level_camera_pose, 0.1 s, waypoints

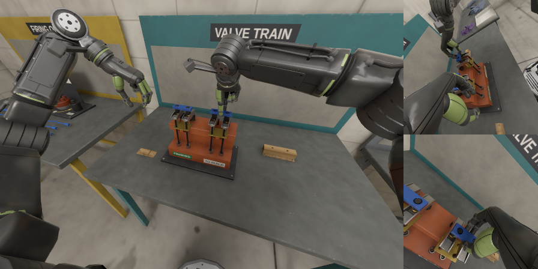R 76 256 446, 2 100 -1, 25 1 97, 19, tips 15 28 125, 24 63 125, 6 62 126, -10 43 56, -22 42 51. L -218 211 415, -1 100 0, -100 -1 -5, 28, tips 15 -25 124, 24 -68 125, 6 -69 125, -10 -40 66, -21 -39 59. Base. Camera 535, 0 64 77, 100 0 0
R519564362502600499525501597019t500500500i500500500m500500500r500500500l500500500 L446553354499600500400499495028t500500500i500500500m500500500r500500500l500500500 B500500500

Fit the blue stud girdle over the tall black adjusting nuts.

R519565362502600499525501597005t501514496i499494498m500494497r500499500 Lt500501500r500500499l499500500
